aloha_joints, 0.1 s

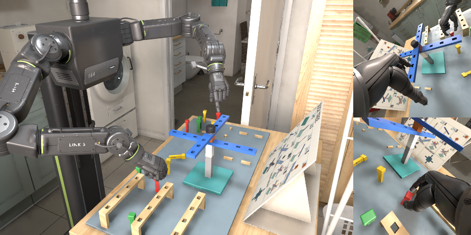R joints 32 60 -59 112 51 -41 34, 457 -182 917, -10 24 -97, 93 37 0, 17, tips 13 18 104, 13 60 105, 5 37 62, -8 34 55, -18 33 50. L joints 98 45 -108 100 95 -40 -2, 547 109 1075, 0 0 -100, -58 82 0, 59, tips 12 10 103, 13 -86 105, 5 -37 63, -8 -34 55, -18 -33 50. Torso joints 833. Base. Camera 860 -811 1476, -41 80 -43, 89 45 -2
[1.705, 0.786, -1.878, 1.739, 1.659, -0.698, -0.041, 0.73, 0.012, 0.010, 0.103, 0.013, -0.086, 0.105, 0.005, -0.037, 0.063, -0.008, -0.034, 0.055, -0.018, -0.033, 0.050, 0.552, 1.043, -1.028, 1.954, 0.889, -0.710, 0.591, 0.22, 0.013, 0.018, 0.104, 0.013, 0.060, 0.105, 0.005, 0.037, 0.062, -0.008, 0.034, 0.055, -0.018, 0.033, 0.050, 0.833, 0.000, 0.000, 0.000]

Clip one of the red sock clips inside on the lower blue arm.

[1.705, 0.786, -1.878, 1.739, 1.659, -0.698, -0.041, 0.74, 0.012, 0.011, 0.104, 0.013, -0.089, 0.104, 0.005, -0.037, 0.062, -0.008, -0.033, 0.055, -0.017, -0.033, 0.049, 0.548, 1.041, -1.029, 1.952, 0.881, -0.709, 0.595, 0.24, 0.013, 0.017, 0.104, 0.012, 0.062, 0.106, 0.005, 0.037, 0.063, -0.009, 0.034, 0.056, -0.018, 0.033, 0.050, 0.833, 0.000, 0.000, 0.000]
